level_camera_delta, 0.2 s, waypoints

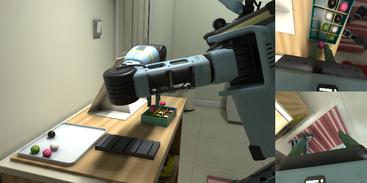R 471 208 1483, 1 100 0, 63 -1 78, 110. L 71 322 965, 0 100 -1, 92 0 -40, 23. Base. Camera 423, 1 27 96, 100 -2 0

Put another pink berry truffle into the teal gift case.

R500500500 L512514512500500500495 B500500500
